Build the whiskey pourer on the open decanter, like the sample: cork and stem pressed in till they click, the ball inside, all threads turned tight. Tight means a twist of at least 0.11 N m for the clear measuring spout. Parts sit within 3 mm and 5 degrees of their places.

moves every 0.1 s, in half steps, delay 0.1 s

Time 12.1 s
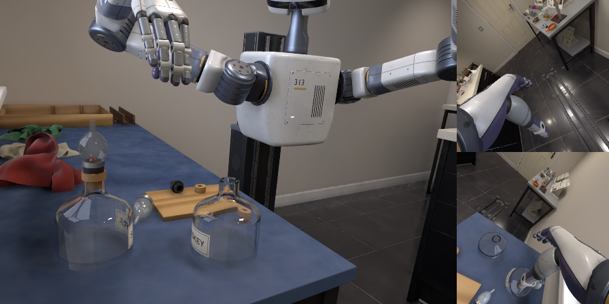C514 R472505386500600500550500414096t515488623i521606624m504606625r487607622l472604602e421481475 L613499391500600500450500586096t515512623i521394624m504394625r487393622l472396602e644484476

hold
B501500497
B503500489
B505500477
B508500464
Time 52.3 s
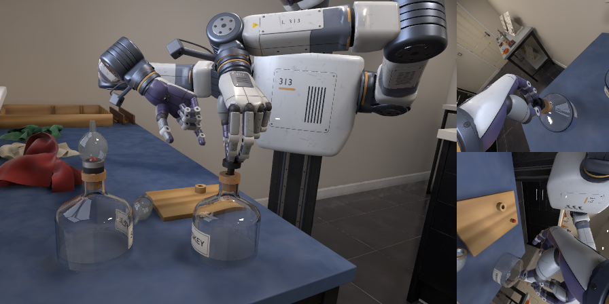C514 R476539424540566436576515563044t515506624i515587625m506544574r490540566l479539559e410512510 L500535385502600496469504595015t515468624i524438625m506439625r490457555l478458551e573479401

hold
L500508500t501480493i498511496m500509496
L500518500500500503500t501478492i498512496
L500524500t502477492i498513496m499510496
L502520499e501522492
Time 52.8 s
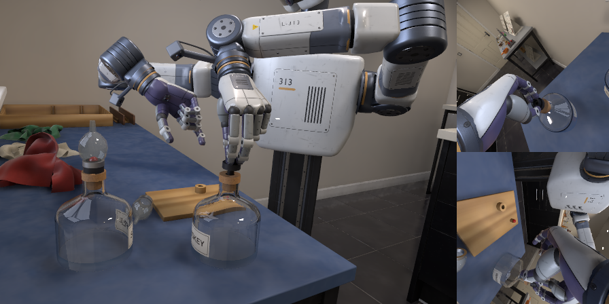C514 R476539424540566436576515563044t515506624i515587625m506544574r490540566l479539559e410512510 L500536385502600496469504595014t515468624i524438625m507439625r490457555l478458551e573479400

L500518500e498526491
L500518500e500528490
L500524500
L500528500
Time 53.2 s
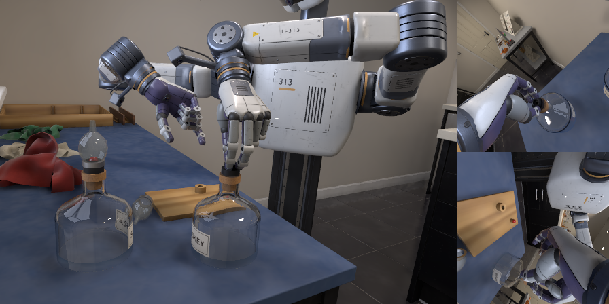C514 R476539424540566436576515563044t515506624i515587625m506544574r490540566l479539559e410512510 L500538385501600495469505595014t515468624i524439625m505440625r490457555l478458551e573483399

L500530500t503478492i498511496
L501532502
L500534500
L500534500
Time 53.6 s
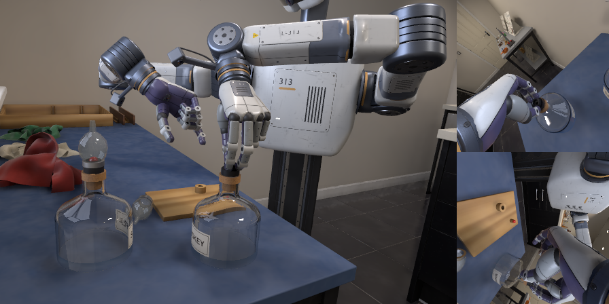C514 R476539424540566436576515563044t515506624i515587625m506544574r490540566l479539559e410512510 L500538385500600494469506595013t515468624i525438625m505440625r490457555l478458551e573484398

hold
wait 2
L502524499
L500514497
L500506497
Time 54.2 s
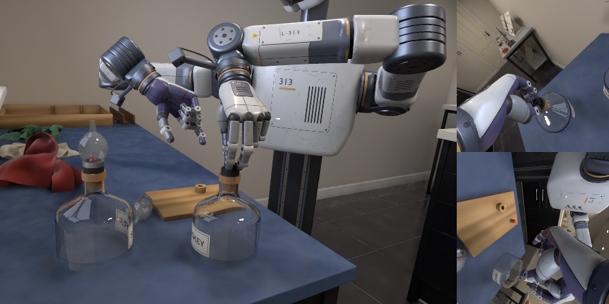C514 R476539424540566436576515563044t515506624i515587625m506544574r490540566l479539559e410512510 L500538386500600494469505595013t515467624i525438625m505440624r490457555l478458551e573484398

L500502497
L500500497
hold
hold
Lt501488496i498506498m500505498
